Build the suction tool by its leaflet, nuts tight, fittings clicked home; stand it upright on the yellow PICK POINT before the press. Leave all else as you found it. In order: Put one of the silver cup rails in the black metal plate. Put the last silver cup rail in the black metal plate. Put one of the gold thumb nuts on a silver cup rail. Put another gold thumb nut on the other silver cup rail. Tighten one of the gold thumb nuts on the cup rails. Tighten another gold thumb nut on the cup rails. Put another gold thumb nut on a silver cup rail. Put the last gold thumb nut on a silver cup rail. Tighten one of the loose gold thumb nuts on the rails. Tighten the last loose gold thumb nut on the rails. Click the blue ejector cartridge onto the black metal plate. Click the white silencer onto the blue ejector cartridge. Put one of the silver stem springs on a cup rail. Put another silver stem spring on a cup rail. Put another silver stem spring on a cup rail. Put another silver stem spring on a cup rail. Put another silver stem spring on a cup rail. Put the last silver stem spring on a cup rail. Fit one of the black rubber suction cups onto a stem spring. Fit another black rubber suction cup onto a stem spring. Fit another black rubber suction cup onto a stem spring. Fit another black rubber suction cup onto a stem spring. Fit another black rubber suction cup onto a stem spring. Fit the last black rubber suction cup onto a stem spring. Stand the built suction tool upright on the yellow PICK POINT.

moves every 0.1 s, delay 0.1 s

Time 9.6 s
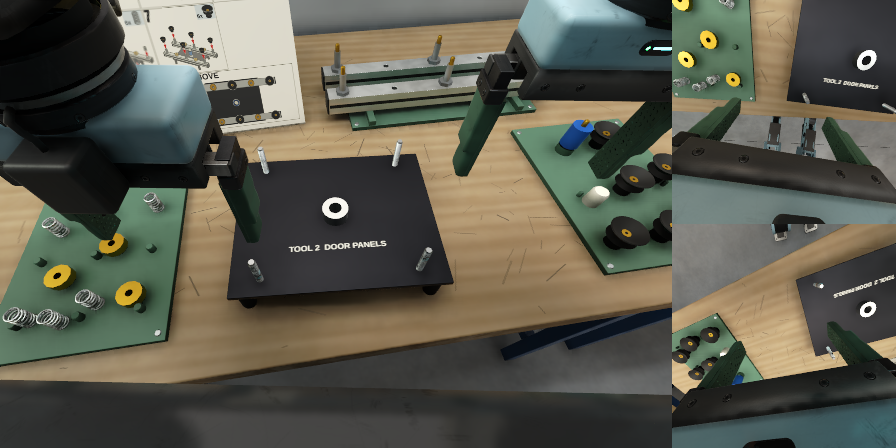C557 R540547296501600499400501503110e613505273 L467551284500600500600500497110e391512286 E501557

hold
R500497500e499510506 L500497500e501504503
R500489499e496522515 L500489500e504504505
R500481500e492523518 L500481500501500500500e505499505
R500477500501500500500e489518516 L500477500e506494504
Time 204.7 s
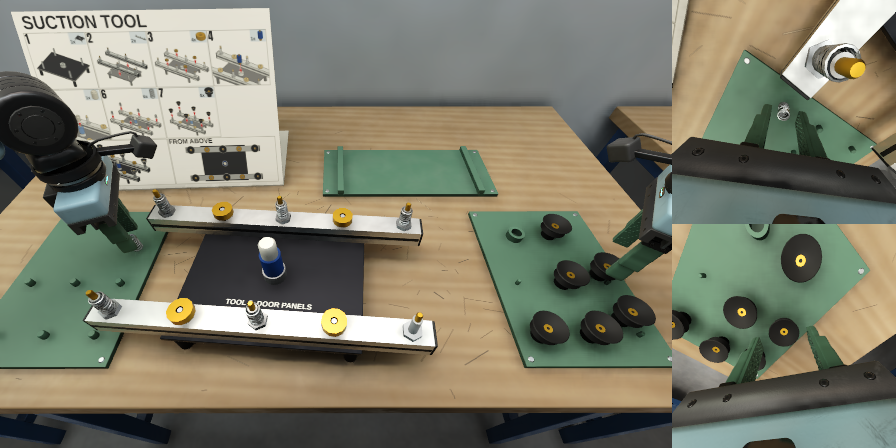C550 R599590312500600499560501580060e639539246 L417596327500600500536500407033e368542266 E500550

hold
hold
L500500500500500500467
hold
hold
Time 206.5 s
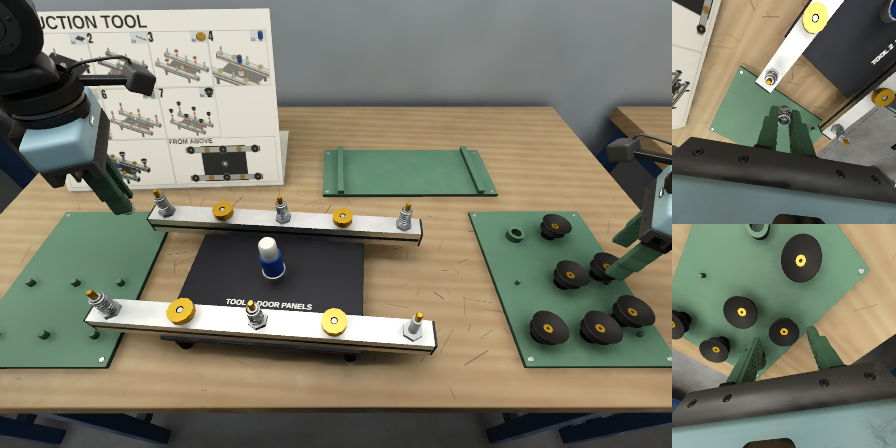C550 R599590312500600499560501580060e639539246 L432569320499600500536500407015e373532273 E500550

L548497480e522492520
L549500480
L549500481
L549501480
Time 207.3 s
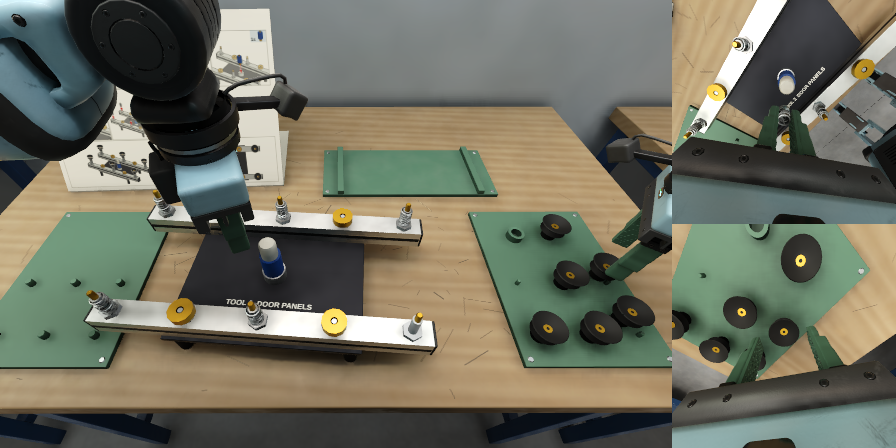C550 R599590312500600499560501580060e639539246 L476567302499600500536500407015e403525293 E500550

L549500480
L549501480
L549500480
L548499481e548493506
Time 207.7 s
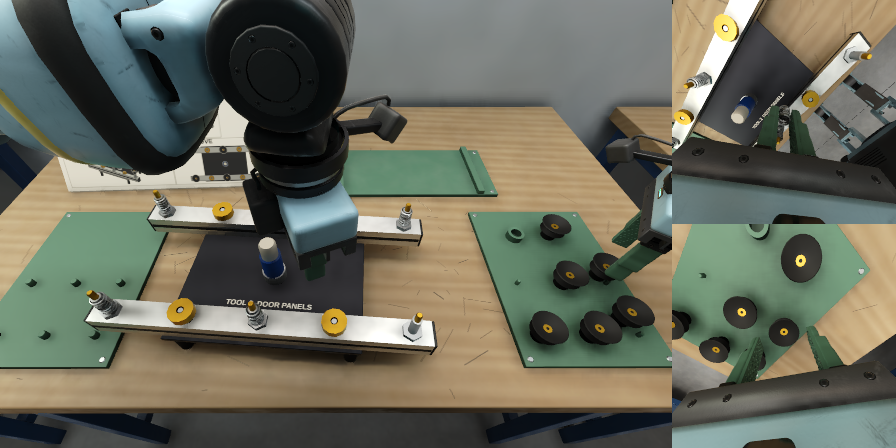C550 R599590312500600499560501580060e639539246 L498567293499600500536500407015e424523298 E500550

L546500482e545493502
L542500483e542493499
L533500487e533496498
L522500491
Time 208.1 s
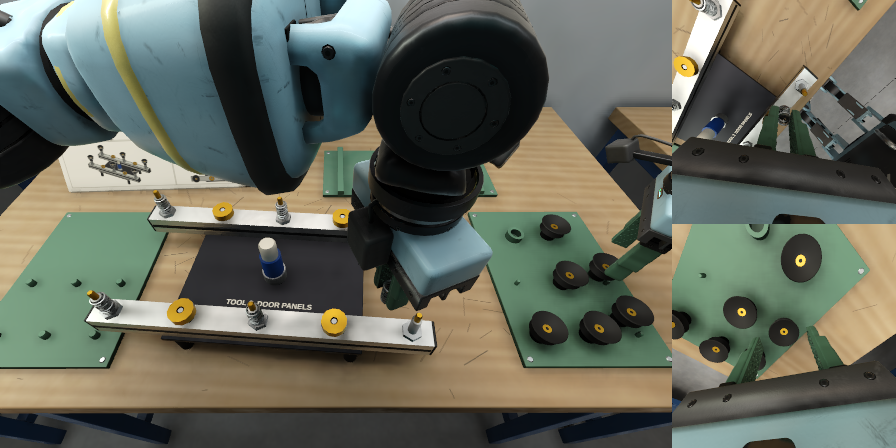C550 R599590313500600499560501580060e639539246 L515567286499600500536500407015e439521298 E500550

L511500496
L503500499
hold
hold
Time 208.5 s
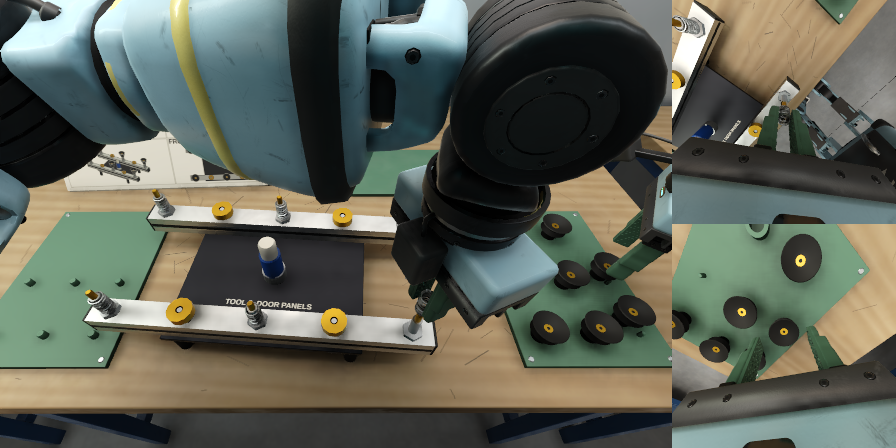C550 R599590312500600499560501580060e639539246 L521567283499600500536500407015e445520298 E500550

L500507500
L500513499
L500516499
L501514500
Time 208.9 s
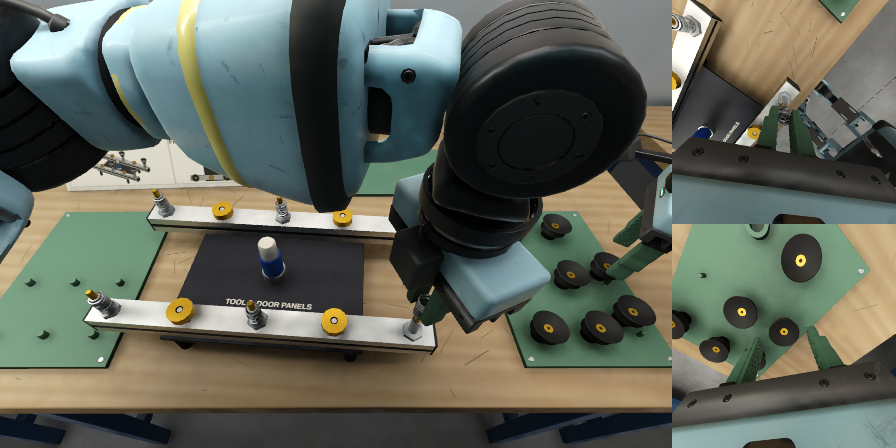C550 R599590312500600499560501580060e639539246 L521570283499600500536500407015e445522298 E500550

L501508500
L500503500
hold
hold
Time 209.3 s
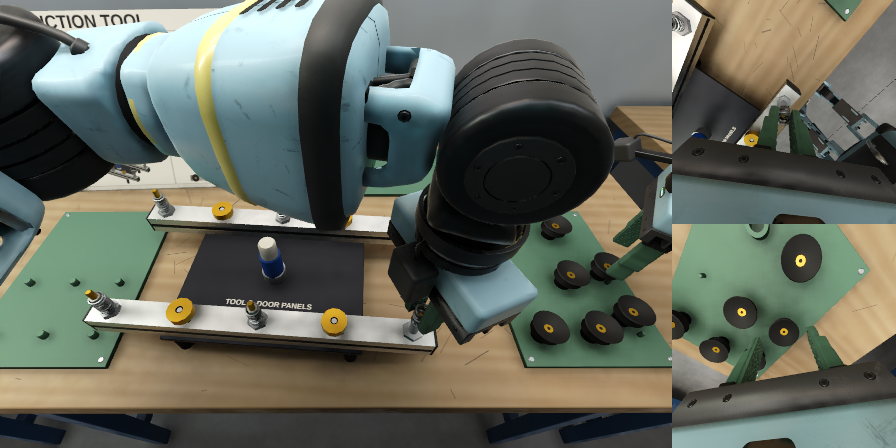C550 R599590312500600499560501580060e639539246 L521573283500600500536500407015e445524298 E500550

R500509500 L500506501
R500517500 L500513501
R501519500 L500514500
R501516500 L500511500
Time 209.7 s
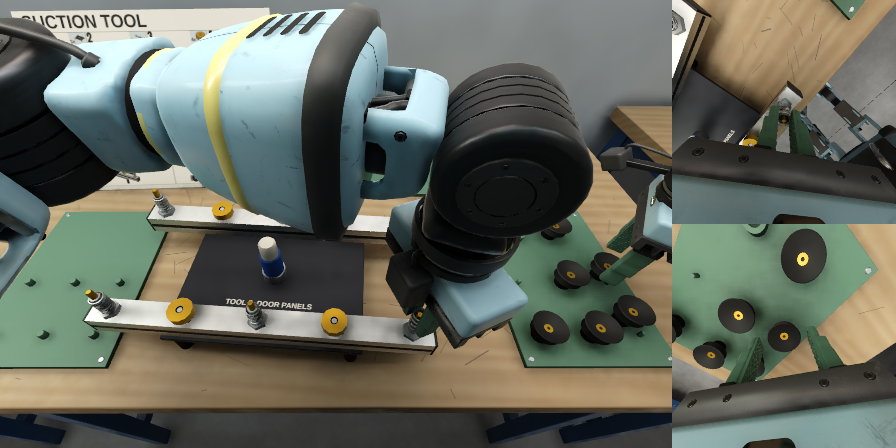C550 R599594312500600499560501580060e639540246 L521577283499600500536500407015e445525299 E500550

R500510499 L500507500
hold
hold
R500500500500500500476 L500499499500500500515
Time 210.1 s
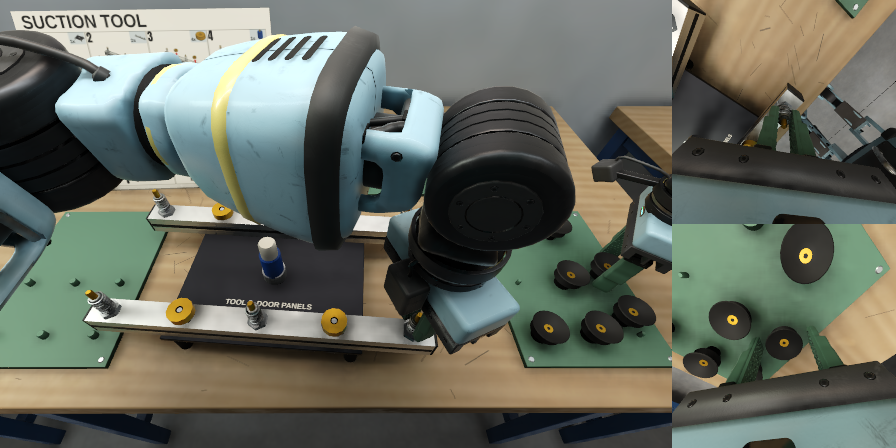C550 R599598312500600499560501580060e639541245 L521579283500600500536500407015e445527299 E500550

hold
L500500500
hold
L500499500500500500516
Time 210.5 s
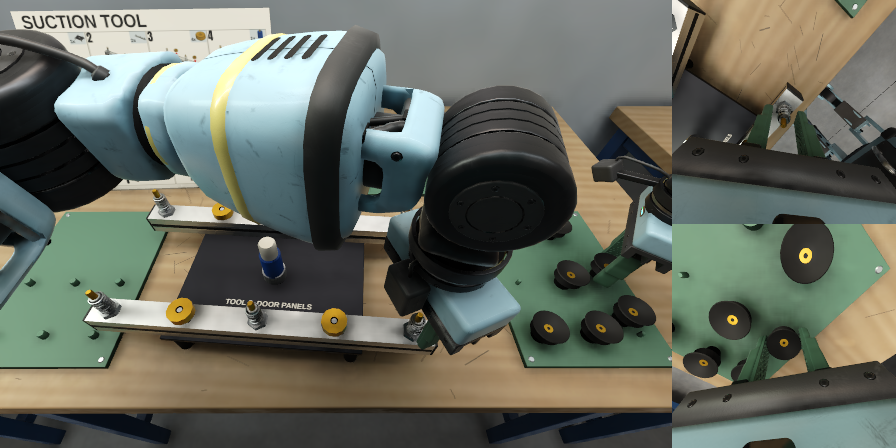C550 R599598312500600499560501580039e639541245 L521579283500600500536500407030e445527299 E500550

L499490500
L497479501
L487472503
L474471504e474485500
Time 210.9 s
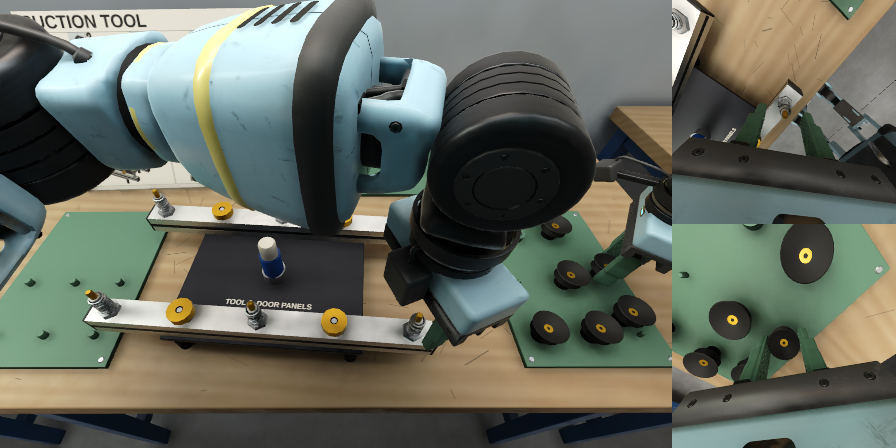C550 R599598312499600499560501580037e639541245 L519572284500600500536500407046e443523299 E500550

L462477506e460489499
L454486508e452495498
L450494508e449501496
L450497509e449504493
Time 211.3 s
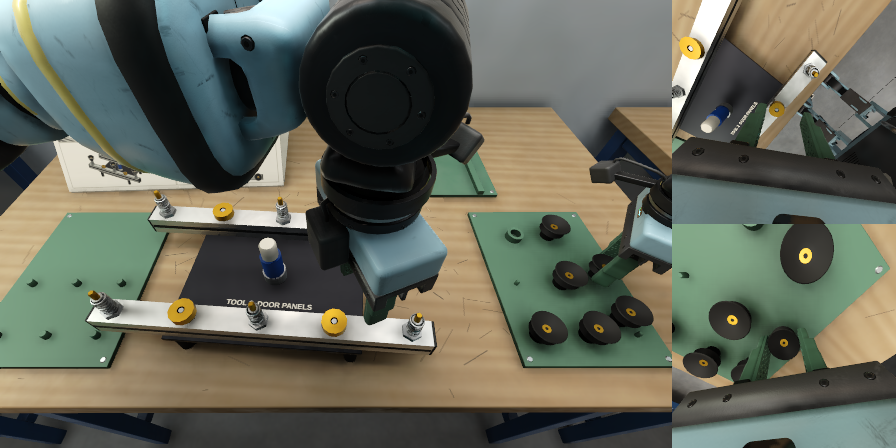C550 R599599313500600499560501580037e639541246 L503566287500600500536500407046e429521299 E500550

L450499508e449505489
L449500508
L449499508
L449500509
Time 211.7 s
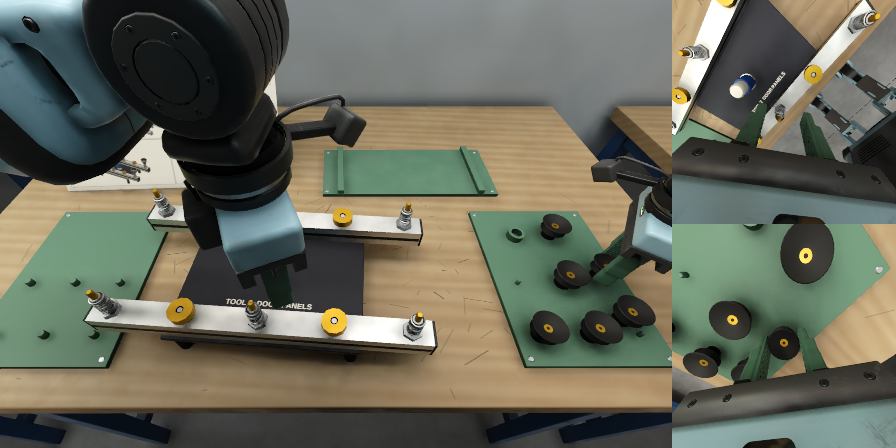C550 R599598312500600499560501580037e639541245 L481564290500600500536500407046e407523294 E500550

L449501509
L450500509
L450500508e459506470
L450500508e461505467
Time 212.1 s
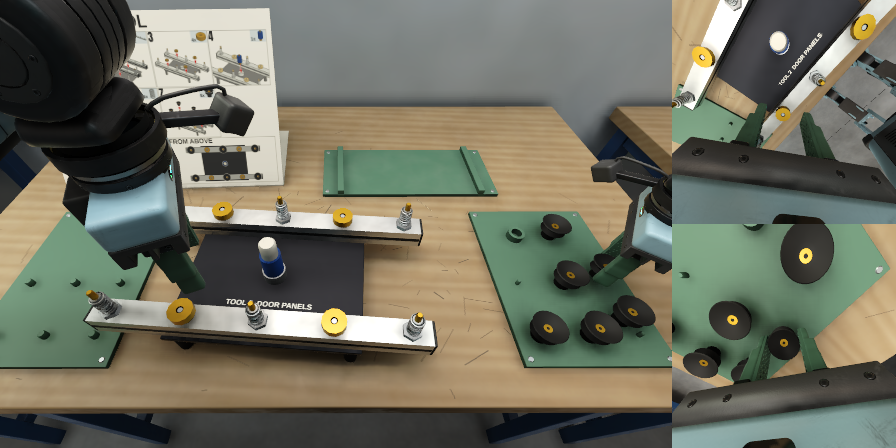C550 R599598312500600499560501580037e639541245 L456564295500600500536500407046e382527280 E500550

L449500508e464506465
L449500509e468507465
L450500509e473507466
L450500508e475506465
